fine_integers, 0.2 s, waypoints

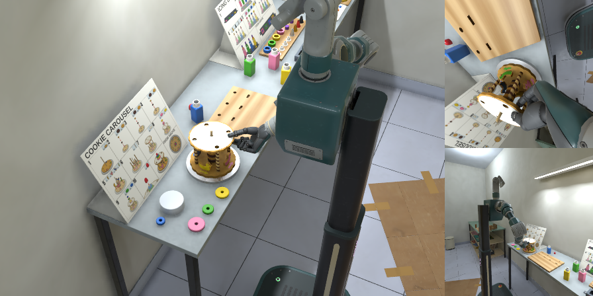R 354 -170 138, 88 46 8, 6 5 -100, 0, tips 16 36 124, 17 54 125, 7 45 63, -10 43 56, -22 42 51. Base. Camera -202 1114 1530, 29 -63 -72, -92 -40 -2
35383,-17047,13836,-13243,8130,-8625,0,1647,3609,12394,1708,5365,12536,666,4477,6291,-1002,4317,5595,-2164,4152,5100,0,0,0

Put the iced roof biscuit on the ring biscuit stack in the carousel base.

35343,-17051,13296,-13232,8115,-8629,9,1821,5271,11738,1860,4250,12115,665,4428,6286,-1033,4261,5614,-2117,4128,5156,4,-4,0
